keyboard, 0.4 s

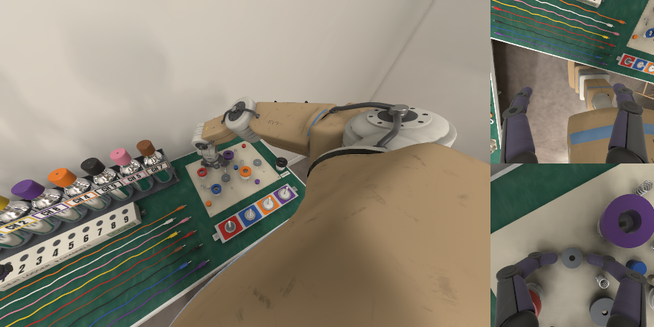R -145 663 525, -1 93 36, 100 0 2, 41, tips 0 -29 130, 0 28 131. L -329 217 -36, 0 100 0, 65 0 76, 126, tips 0 75 146, 0 -74 147. Base. Head -49 51. Camera 665, 0 77 63, 100 0 0

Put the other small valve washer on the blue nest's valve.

R> f3 s1 x19 thumb 0 6 -1 index 0 -8 -1
